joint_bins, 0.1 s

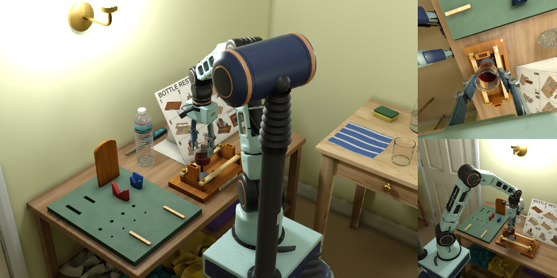R joints 39 22 10 106 -5 53 -117, 426 -240 937, -1 0 -100, 100 0 -1, 60. Torso joints 309. Base. Camera -569 975 1964, 53 -66 -53, -78 -62 0

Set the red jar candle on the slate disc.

127 131 128 129 127 125 129 94 128 128 128 128
